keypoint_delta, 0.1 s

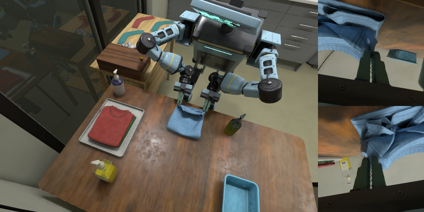R 159 803 585, -23 44 -87, 96 -3 -27, 5. L 316 807 537, -34 44 -83, 93 3 -36, 5. Base. Camera 871, 3 82 57, 100 -4 0

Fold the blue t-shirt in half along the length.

R502505505495501501504501499 L502505505505501497497501501 B500500500
